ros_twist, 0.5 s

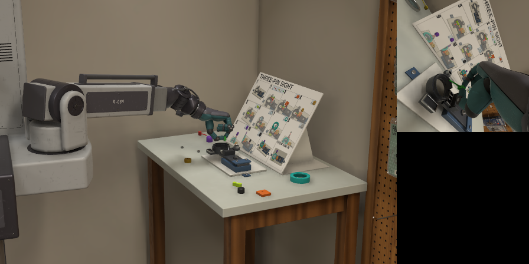R 653 260 81, 29 -32 -90, 95 18 25, 0, tips 18 38 103, 20 56 103, 7 33 72, -8 29 66, -17 31 59. Base. Camera -109 -1778 733, 30 91 -28, 95 -31 0

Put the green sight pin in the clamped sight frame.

twist: {linear: {x: 0.010, y: -0.030, z: -0.022}, angular: {x: -0.10, y: -0.12, z: -0.27}}
gripper: {position: 0.000}
thumb: {thumb_x: 0.000, thumb_y: 0.000, thumb_z: 0.000}
index: {index_x: 0.000, index_y: 0.000, index_z: 0.000}
middle: {middle_x: 0.000, middle_y: 0.000, middle_z: 0.000}
ring: {ring_x: 0.000, ring_y: 0.000, ring_z: 0.000}
little: {little_x: 0.000, little_y: 0.000, little_z: 0.000}
cmd_vel: {linear: {x: 0.000, y: 0.000}, angular: {z: 0.000}}
